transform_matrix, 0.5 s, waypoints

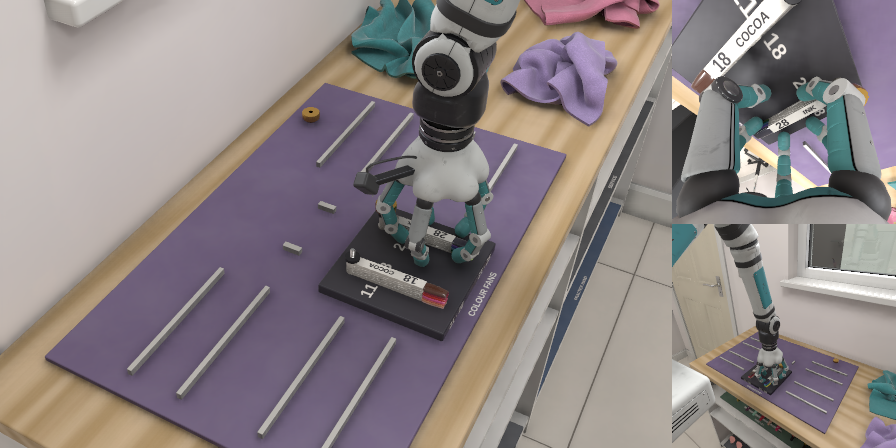R 479 -31 40, -1 0 -100, -8 -100 0, 60, tips 0 -38 146, 36 -12 146, 23 31 147, -22 31 146, -36 -11 146. Base. Camera 301 686 713, 30 -68 -67, -92 -40 1
matrix: 0.997 -0.082 -0.007 0.479 -0.082 -0.997 -0.004 -0.031 -0.007 0.005 -1.000 0.040; gripper: 0.060; thumb: 0.000 -0.038 0.146; index: 0.036 -0.012 0.146; middle: 0.023 0.031 0.147; ring: -0.022 0.031 0.146; little: -0.036 -0.011 0.146
base: 0.000 0.000 0.000

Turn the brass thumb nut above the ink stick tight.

matrix: 0.996 -0.086 -0.006 0.479 -0.086 -0.996 -0.004 -0.031 -0.006 0.004 -1.000 0.037; gripper: 0.050; thumb: 0.000 -0.032 0.146; index: 0.030 -0.009 0.146; middle: 0.018 0.025 0.147; ring: -0.018 0.025 0.146; little: -0.030 -0.010 0.146
